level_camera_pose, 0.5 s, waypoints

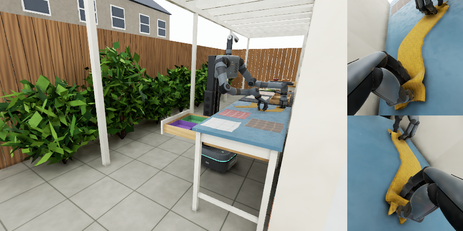R 942 480 1869, 0 100 1, 100 0 -10, 21, tips 17 27 124, 25 63 125, 6 65 124, -14 64 121. L 1210 479 1976, -1 100 1, 34 -1 94, 21, tips 16 -27 124, 25 -65 125, 6 -64 125, -14 -65 121. Base. Camera 1297, 0 29 96, 100 -1 0
R736620717500600501600500490021t500500500i500500500m500500500r500500500 L803620744499600501534499594021t500500500i500500500m500500500r500500500 B500500500

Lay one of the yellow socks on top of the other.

R737620717499600500600501490004t500509500i499490500m500492500r502489500 L801620743499600501534499594001t500489500i499511500m500509500r500510500
